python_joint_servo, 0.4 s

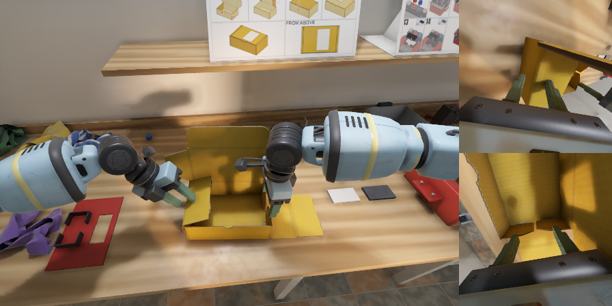R joints 106 29 -102 101 83 -76 -21, 465 -109 81, 1 1 -100, 100 8 1, 69. L joints 87 47 -81 106 91 -59 54, 461 123 89, 1 -53 -85, 2 -85 53, 42. Torso joints 454. Base. Head 0 46. Camera 163 1 571, 70 0 -71, 0 -100 0
right.servo_j([1.856, 0.509, -1.782, 1.768, 1.451, -1.330, -0.373])
right.gripper.move(0.069)
left.servo_j([1.523, 0.824, -1.421, 1.848, 1.588, -1.038, 0.938])
left.gripper.move(0.042)
torso.move(0.454)
base.move(0.000, 0.000, 0.000)
head.move(-0.001, 0.795)

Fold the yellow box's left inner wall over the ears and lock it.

right.servo_j([1.836, 0.503, -1.796, 1.746, 1.442, -1.319, -0.383])
left.servo_j([1.590, 0.704, -1.497, 1.848, 1.396, -1.149, 1.145])
torso.move(0.453)
